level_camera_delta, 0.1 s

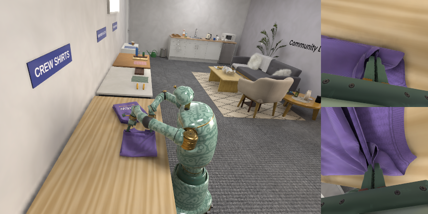R 8 959 1344, 4 93 -36, -6 37 93, 3. L -198 957 1317, -30 92 -25, -7 24 97, 4. Base. Camera 1781, 4 46 88, 100 -9 0

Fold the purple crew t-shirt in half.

R501501507498500499497 L499501507502500503496 B500500500
